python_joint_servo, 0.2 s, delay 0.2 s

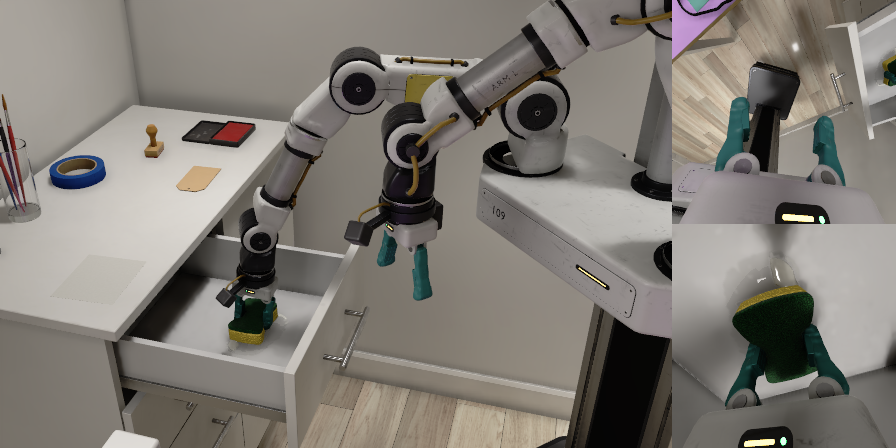R joints 30 76 3 77 -14 21 -61, 470 -396 709, 8 -8 -99, 70 -70 11, 38. L joints -29 19 0 109 0 52 28, 402 -7 1020, 0 0 -100, 0 -100 0, 72. Torso joints 684. Camera 854 657 1574, -40 -76 -51, -88 47 -1
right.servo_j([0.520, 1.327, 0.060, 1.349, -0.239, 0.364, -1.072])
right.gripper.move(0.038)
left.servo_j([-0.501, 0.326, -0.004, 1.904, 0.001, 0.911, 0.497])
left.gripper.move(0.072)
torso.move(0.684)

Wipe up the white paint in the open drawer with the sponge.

right.servo_j([0.469, 1.384, 0.066, 1.211, -0.229, 0.445, -1.042])
right.gripper.move(0.036)
left.servo_j([-0.500, 0.327, -0.004, 1.903, 0.001, 0.912, 0.496])
